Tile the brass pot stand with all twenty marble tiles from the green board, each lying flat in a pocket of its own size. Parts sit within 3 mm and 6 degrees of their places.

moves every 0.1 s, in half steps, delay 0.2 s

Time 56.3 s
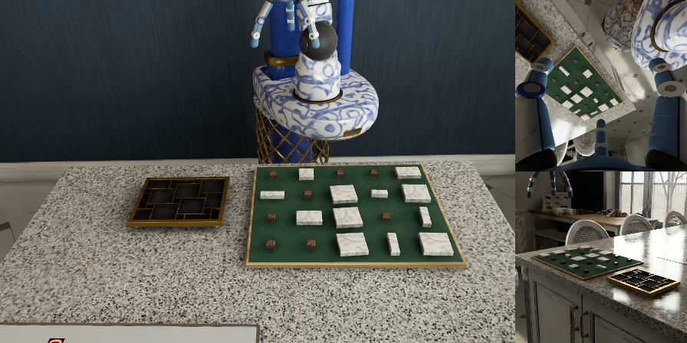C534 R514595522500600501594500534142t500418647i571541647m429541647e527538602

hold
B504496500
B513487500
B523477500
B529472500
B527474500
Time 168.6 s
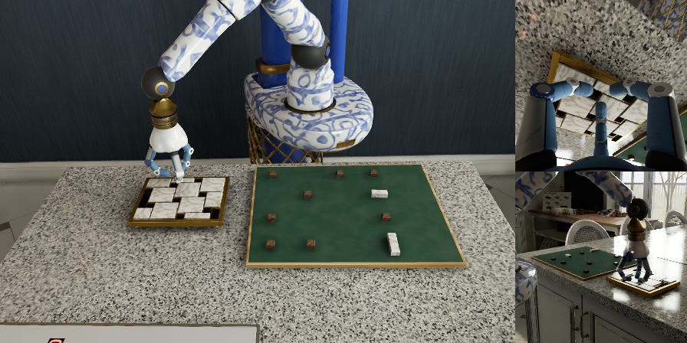C534 R441668487500600500600500491027t500478632i519511632m481511633e501561518

R584494458500534500500
R595498455500534498500e566490486
R601500454500534498500
R601500452500534498500
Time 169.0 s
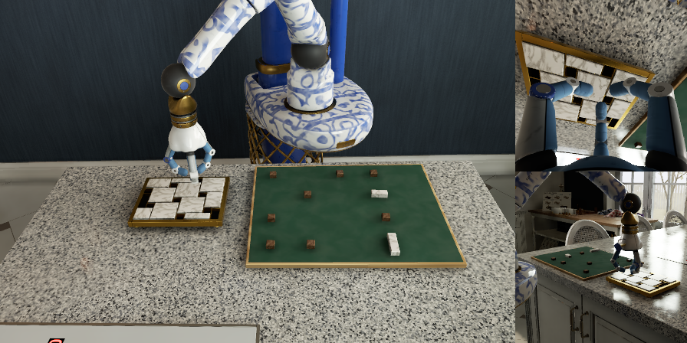C534 R456665480500600500595500469027t500478632i519511632m481511633e510557518

R599498451500534498500
R599500451500534498500
R599500451500534498500
R599500451502534498500
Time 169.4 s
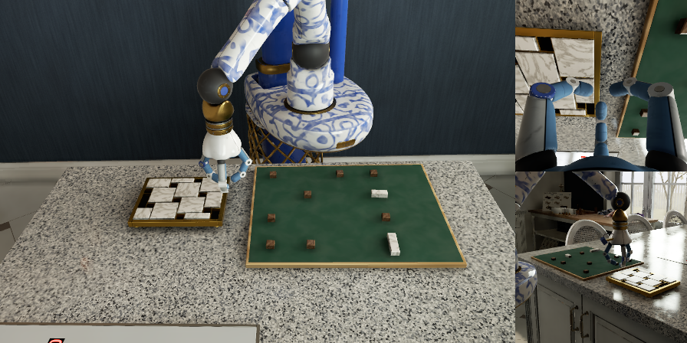C534 R476665470500600500585500447027t500478632i519511632m481511633e524555515

R599500451502534498500e565510488
R601500452500534498500e565512490
R601500454500534500500
R599500453500534500500
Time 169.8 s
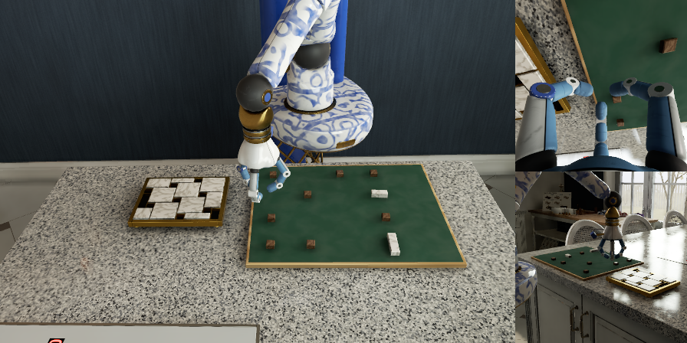C534 R497665460500600500569500428027t500478632i519511632m481511633e537556513

R599500453500534498500
R599500453500534498500
R599500453500534498500
R599500451498534498500
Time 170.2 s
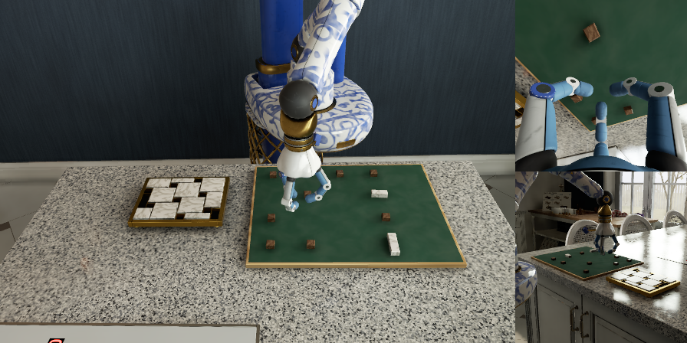C534 R518665450500600500549501413027t500478632i519511632m481511633e549560512

R599500451498534498500e553536491
R599500453500534500500
R599500453500534500500
R597502455500534498500
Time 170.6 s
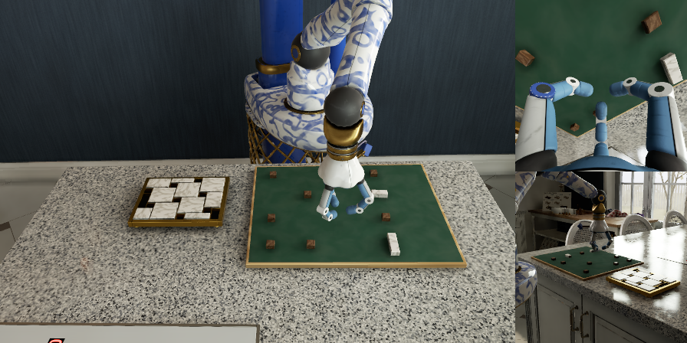C534 R539665440500600500526500403027t500478632i519511632m481511633e560566510

R582510460500534498500
R565518468498532498500
R542522478498524498500
R525522488498516498500
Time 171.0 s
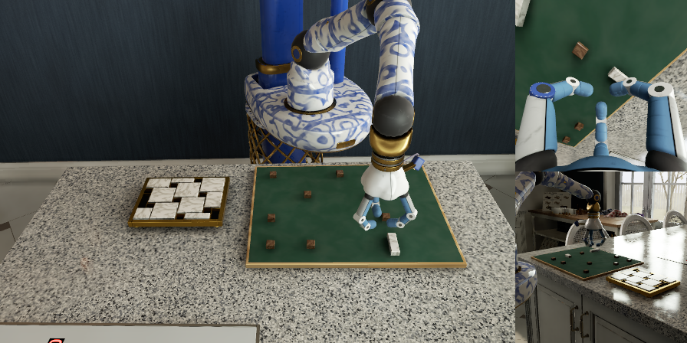C534 R558667431499600501501501400027t500478632i519511632m481511633e569576507

R511514495
hold
R500500500500500500500
hold
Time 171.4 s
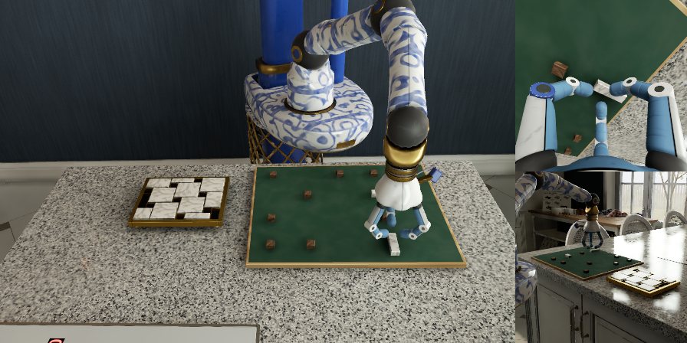C534 R563670429500600500491500400027t500478632i519511632m481511633e571581505

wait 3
R500498500
R498498500
R498498500
hold
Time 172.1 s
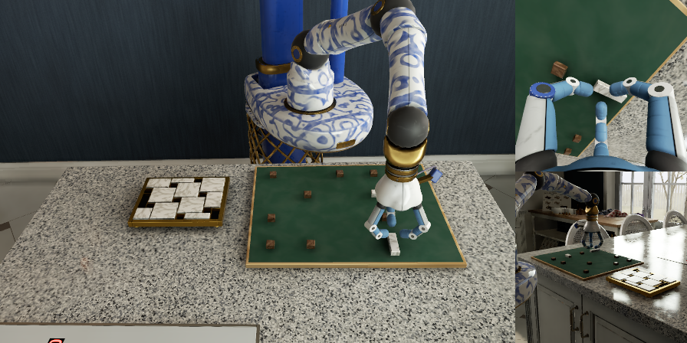C534 R563670429500600500491500400027t500478632i519511632m481511633e571581505

hold
R500504500500498500500
R498510498500496500500
R498514498500496500500
R500514500
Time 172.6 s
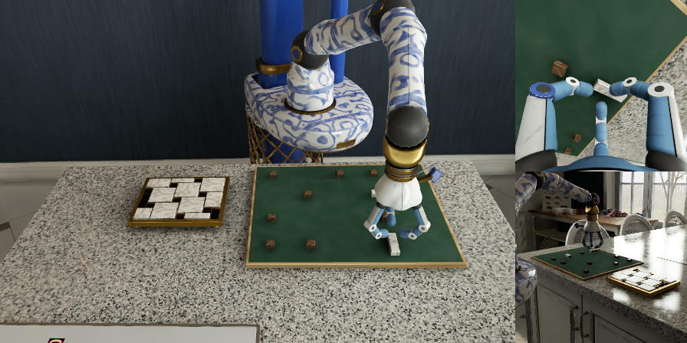C534 R562670429500600500491500400027t500478632i519511632m481511633e571581505

R500512502
R500508500
hold
hold
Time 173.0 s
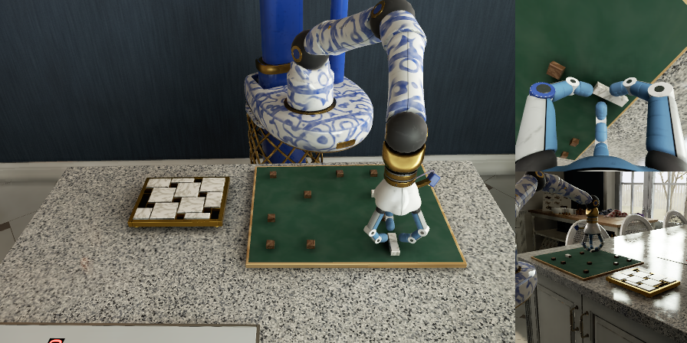C534 R562673429500600500493500400027t500478632i519511632m481511633e571582504

R500500500t500503500i498499500m502499500
Rt500505500i496498500m504497500
hold
Rt500504500i496498500m504497500
Rt500503500i496497500m505498500
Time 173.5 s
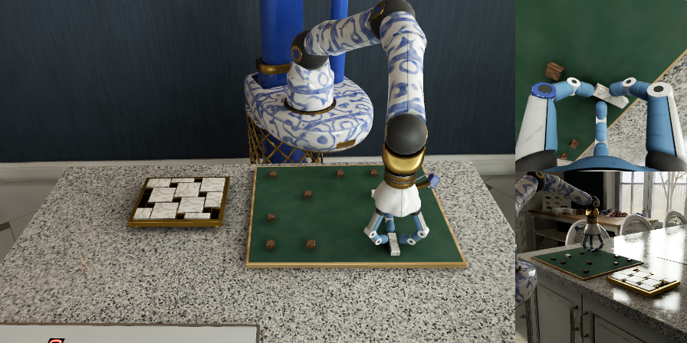C534 R562674429500600500493500400023t500481632i518510633m483510633e571582504

Rt500501500i498499500m502499500
Rt500500499i497498498m503499498
Rt500502497i494497495m506497495
Rt500504497i492496494m508496494
hold
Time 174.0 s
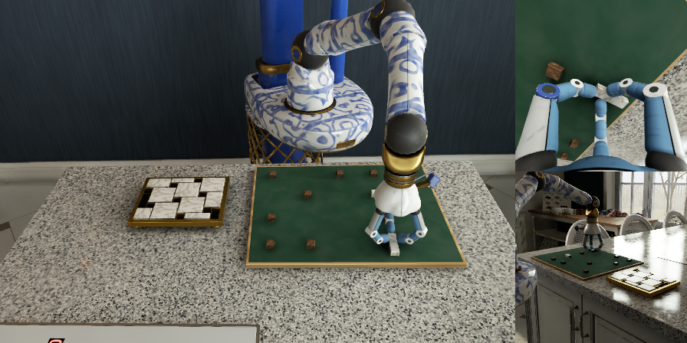C534 R562674429500600500493500400017t500484633i515508634m485508634e571582504

Ri492497495
Rm508497495
hold
R500498500t500503498
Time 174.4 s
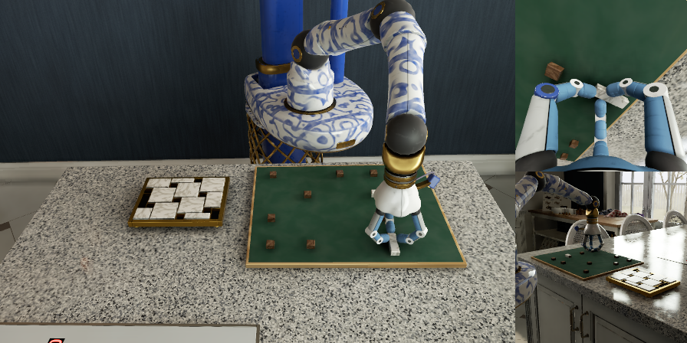C534 R562674429500600500493500400017t500484632i515508633m485507633e571582504

R500490500
R498482502
R487474505i491497494
R473468509
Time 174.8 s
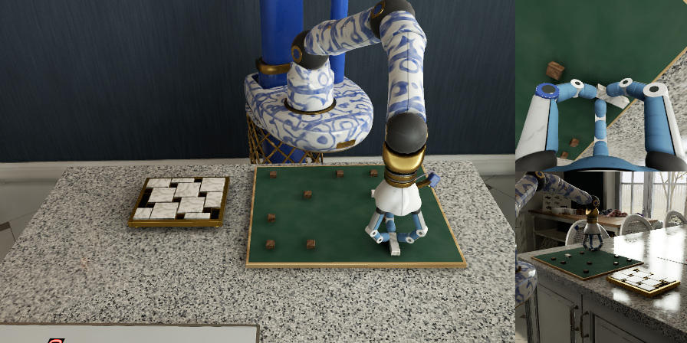C534 R562673429500600500493500400017t500484631i515508633m485507633e571582504

R450466515m508498495e489472511
R425470525
R405480531
R392492534
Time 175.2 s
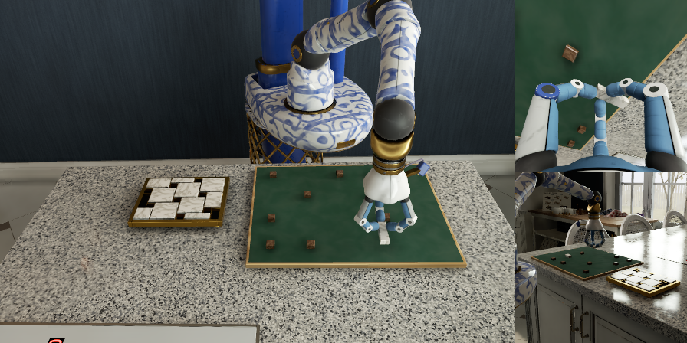C534 R555666431500600500493500400017t500484631i515508633m485507633e569577506

R388498535
R388500535500498502500
R388500537e460482498
R388500537
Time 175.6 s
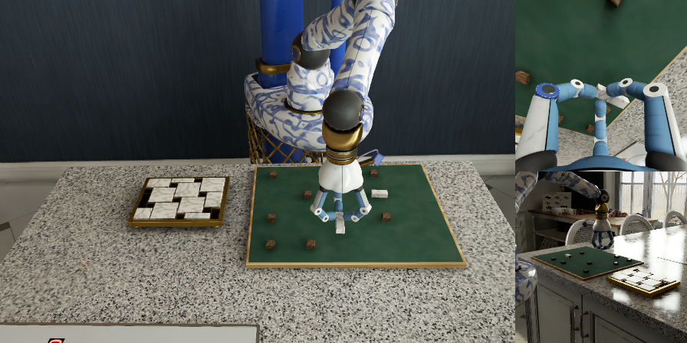C534 R533665438501600500493500400017t500485631i515508633m485507633e561570507

R388500535t500502499i491498494m509498495
R388500535
R388498535
R388498537i490498494
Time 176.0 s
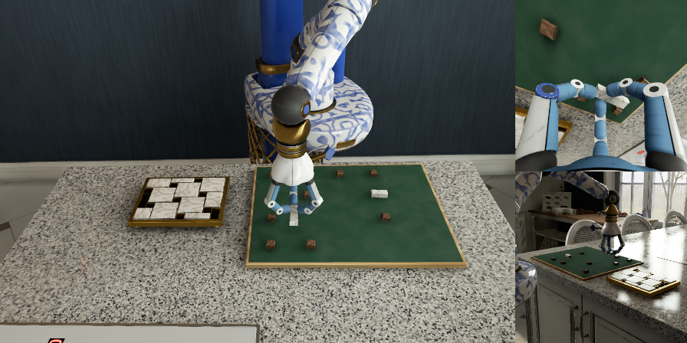C534 R509665446500600500494500400017t500485631i515508633m485507633e551566506

R388500537e445502491
R388500537e443508488
R388500535e439510490
R388498535t500501500e434510494
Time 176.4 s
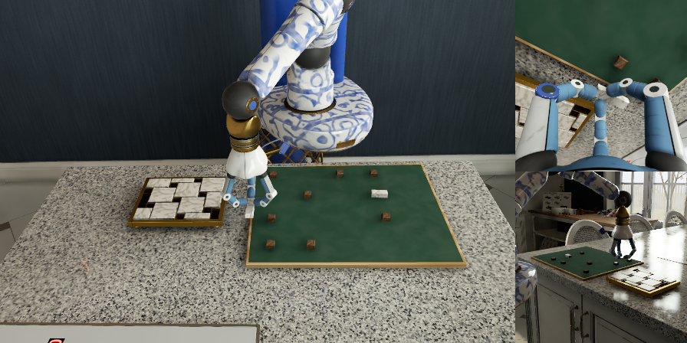C534 R486665453501600500494500400017t500485631i515508633m485507633e539566505

R388498537e432512495
R388500537500500502500e430516497
R388500537e428520499
R388498537m510499494e426524501
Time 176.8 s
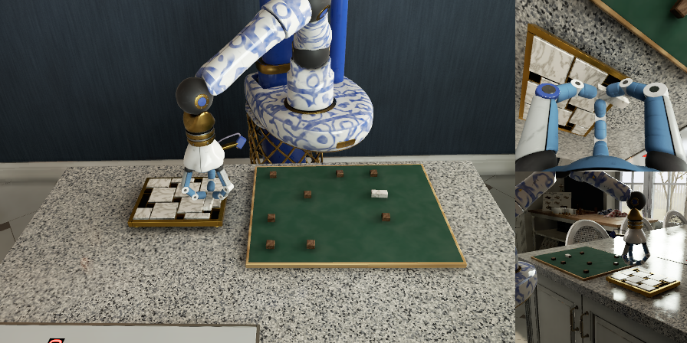C534 R462665461501600500494500400017t500484632i515508633m485507633e525568503

R388498537e423530503
R390500535
R407504531498498502500
R427508525
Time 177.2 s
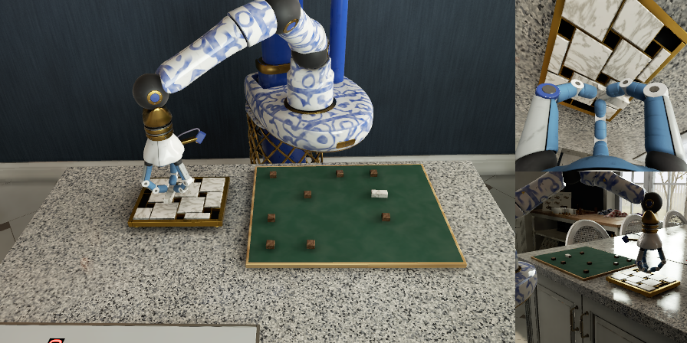C534 R439665468501600501494501400017t500485632i515508633m485507633e509573503

R452514515
R469518509
R485516505
R496510502
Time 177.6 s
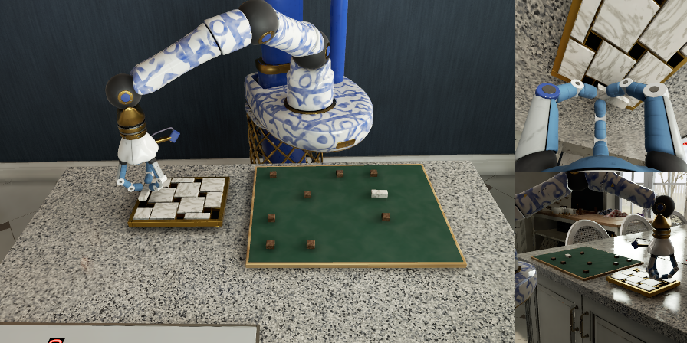C534 R425667473501600500495500400017t500485632i515508633m485507633e496579505

R502506500
hold
hold
hold
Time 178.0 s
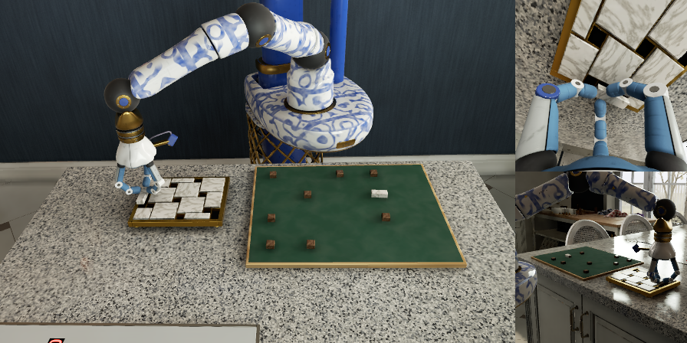C534 R424669473500600500495500400017t500485632i515508633m485507633e494581505

R498504498
R498510498500498500500
R500512498
R500508500
R500506500t500500501
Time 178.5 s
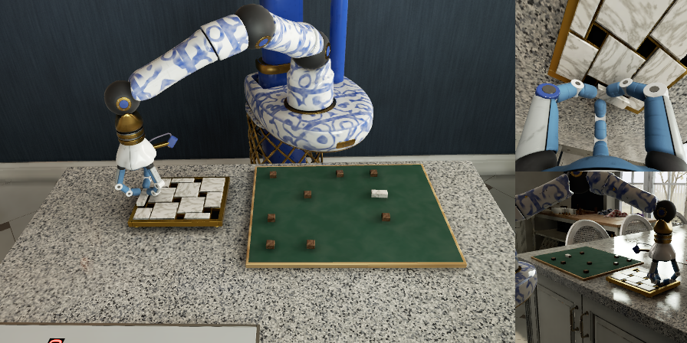C534 R424671473500600500496500400017t500485632i515508633m485507633e494582504

R500506500
Ri490499494
Rt500500499
hold
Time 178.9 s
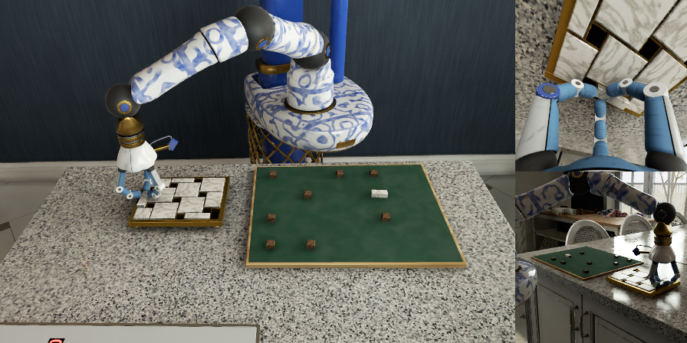C534 R424672473500600500496500400017t500484632i515508633m485507633e494583504

R500500500
Ri492499495m507499496
Ri497500499m503500499
Ri501500500m499500500
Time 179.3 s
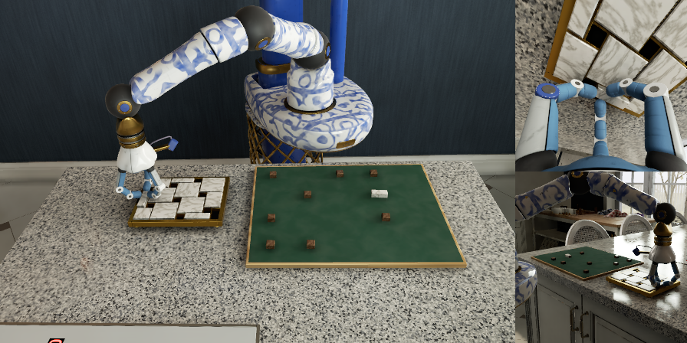C534 R424672473500600500496500400017t500484632i515508633m485507633e494583504

Rt500498500i501501500m499501500
Rt500497501i502501500m498501500
Rt500495501i504503500m496503500
Rt500496501
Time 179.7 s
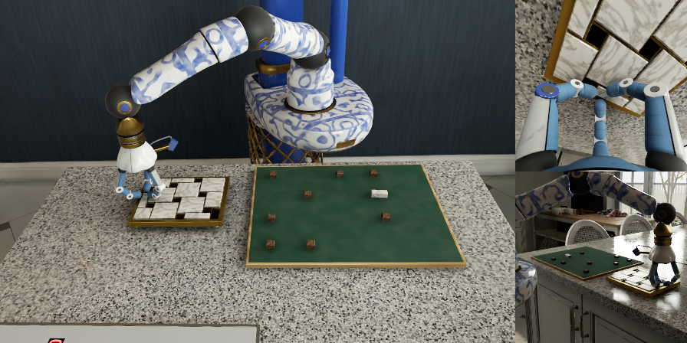C534 R424672473500600500496500400018t500483632i516508632m485507633e494583504

Rt500497500i502502500m498503500
Rt500498500m499502500
hold
hold
hold
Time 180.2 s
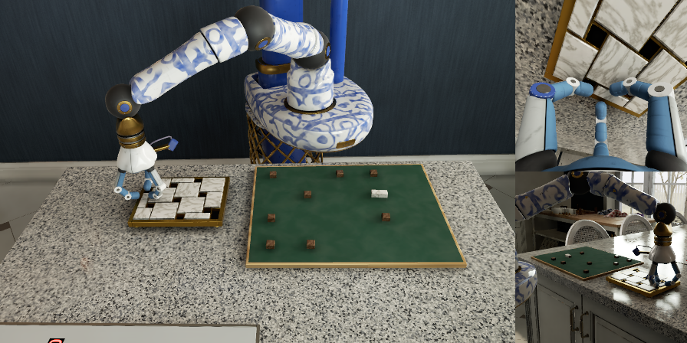C534 R424672473500600500496500400027t500478632i519511633m481511633e494583504

R500490500
R502482500
R512472501500496500500
R526470501500490500500
R551474497502480500500
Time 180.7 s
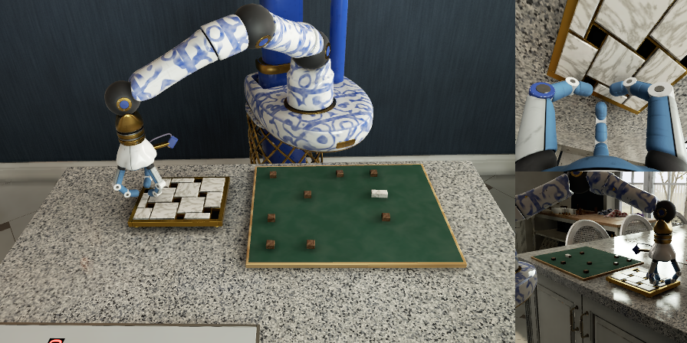C534 R424670473500600500496500400028t500478632i519511633m481511633e494582505

R575482497502472500500e560456500
R595490495500470500500e574450501
R607496494500468500500
R611498495502468500500
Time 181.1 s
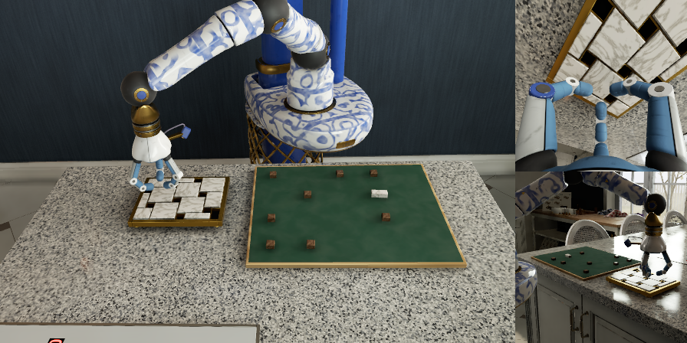C534 R436665472500600500512500401028t500478632i519511633m481511633e502574505

R613498495502468498500
R613500495502468498500
R613500495502468498500
R613500495500468500500e564468526
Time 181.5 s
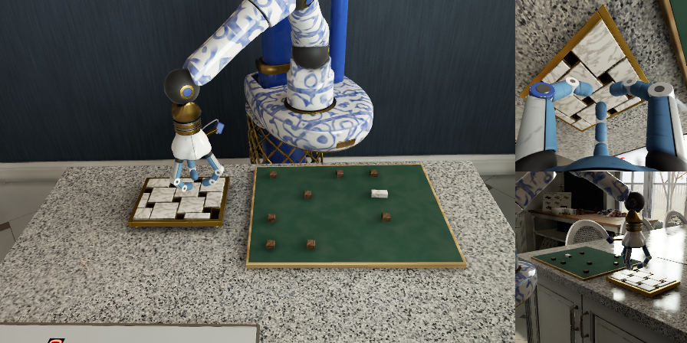C534 R459665471500600499534500406028t500478632i519511633m481511633e518563508

R613500495500468500500
R613500495502468498500
R613498495502468498500
R613500495502468498500
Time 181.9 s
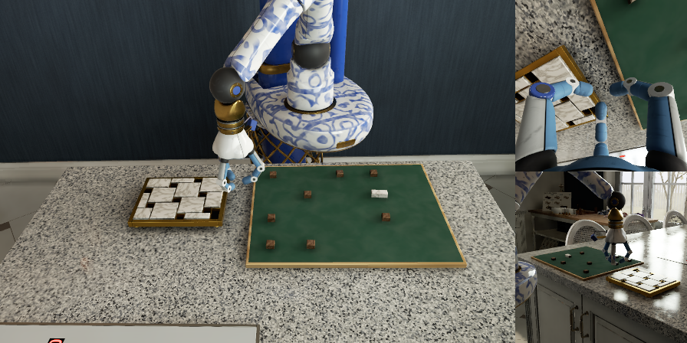C534 R483665471499600499555500417028t500478632i519511633m481511633e531555515

R613500495500468500500
R613500495500468500500
R611498497500468498500e544490526
R613500497500468498500e542494522
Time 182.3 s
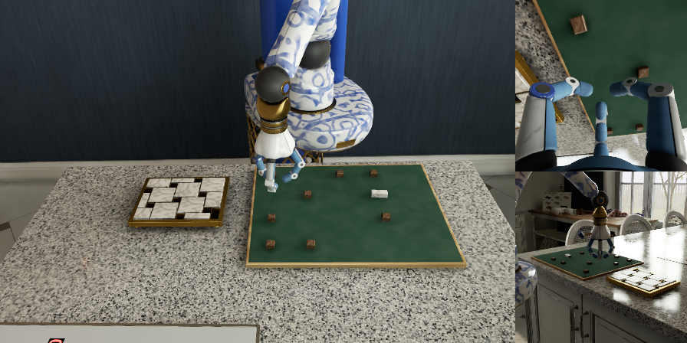C534 R507665470499600500573500432028t500478632i519511633m481511633e540551521

R613500495500468498500
R613500495500468500500
R611500495500468500500
R613498495500468500500
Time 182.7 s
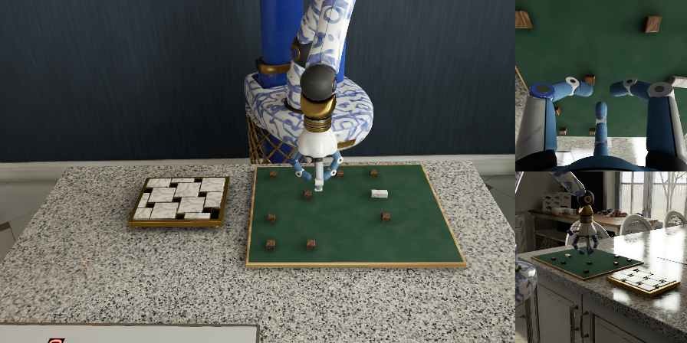C534 R530665469500600500587500451028t500478632i519511633m481511633e549548527

R611500497502468498500
R595510497502468498500
R573522497500470498500
R549526497498478498500
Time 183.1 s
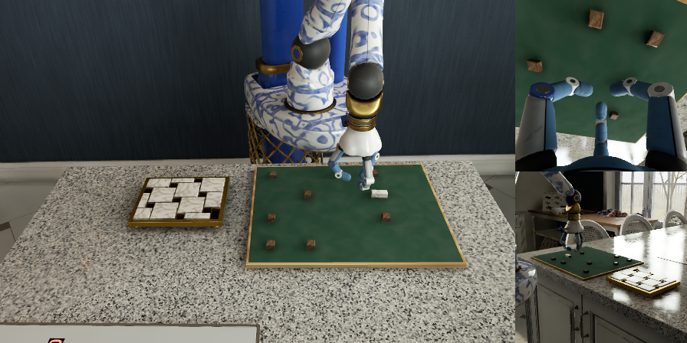C534 R553665468499600500596501472028t500478632i519511633m481511633e556549530

R530522499498486498500
R514512499
R504504500500498500500
hold
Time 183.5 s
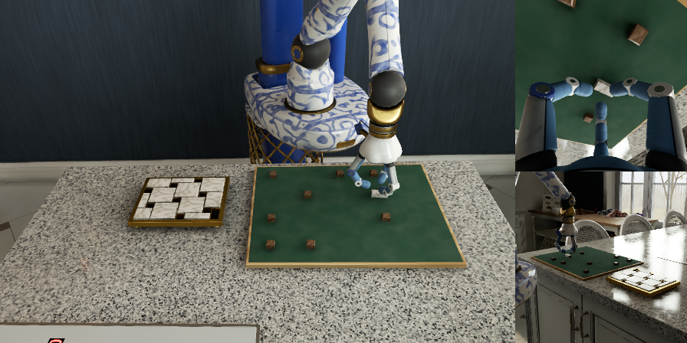C534 R563670468500600500599500487028t500478632i519511633m481511633e560552528

hold
R500504500
R500510500500498500500
R500514500e509508495
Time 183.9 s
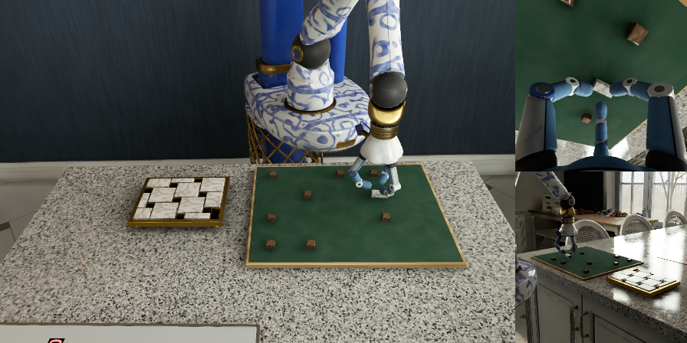C534 R563670468500600500599500487028t500478632i519511633m481511633e561552527

R500514502e509508495
R502512502e505506494
R500508500e502502496
hold
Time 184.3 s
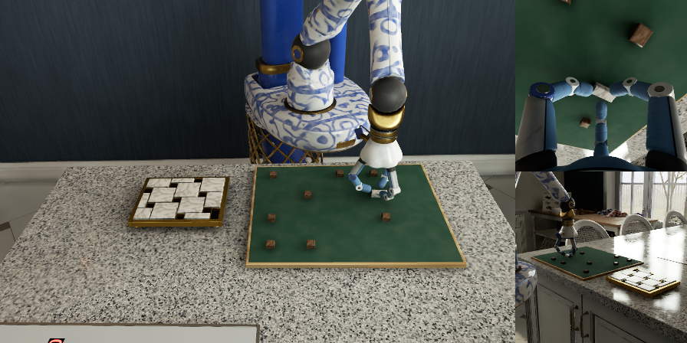C534 R563673468500600500599500488028t500478632i519511633m481511633e562553526

hold
R500500500
Rt500505500i496498500m504497500
hold
Rt500505500i496498500m505497500
Rt500504500i496497500m505498500
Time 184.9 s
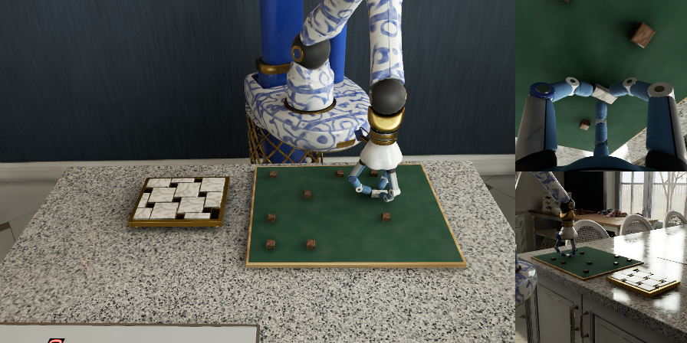C534 R563674468500600500599500488026t500479632i519511633m481511633e562554526

Rt500503500i496497500m505498500
Rt500499500i498499499m502499499
Rt500501498i495498496m505498496
Rt500503497i493497494m508496494
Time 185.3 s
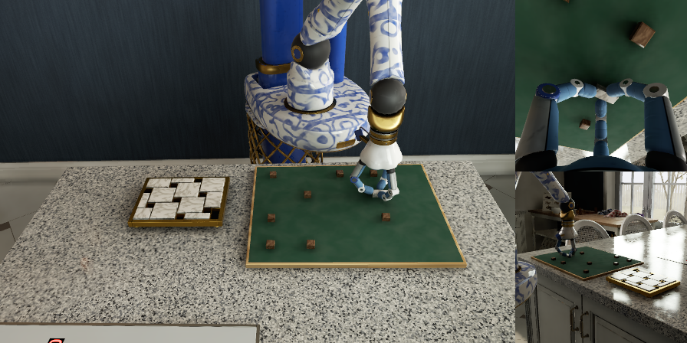C534 R563674468500600500599500488017t500484633i515508634m485508634e562554526

Rt500504497i492497494m508496494
hold
hold
R500490500
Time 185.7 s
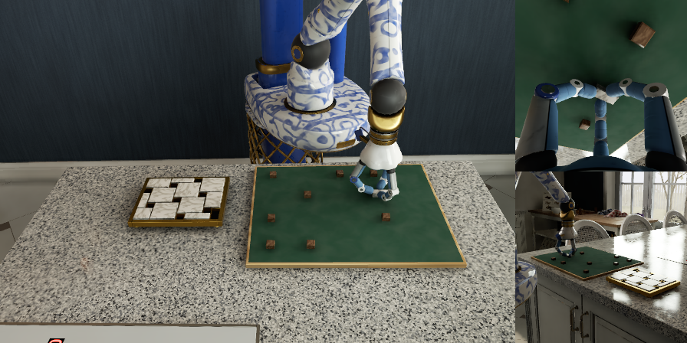C534 R563674468500600500599500488017t500484632i515508633m485508633e562554526

R498482500t500503498
R490472499500504500500
R478468498500512500500
R458468496500524500500
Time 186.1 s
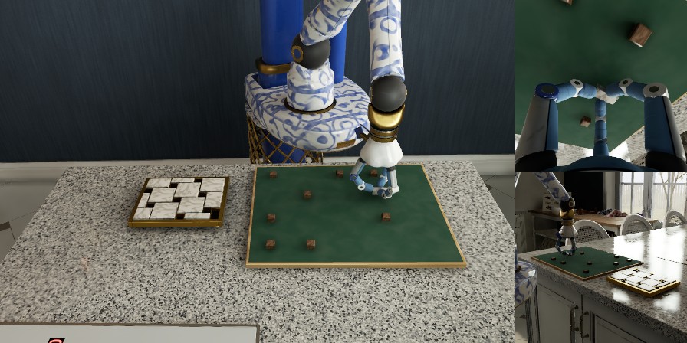C534 R563672468500600500599500488017t500484632i515508633m485507633e562553527

R438474492500532500500
R423484490500538500500
R411494489500538500500
R407498489500538500500
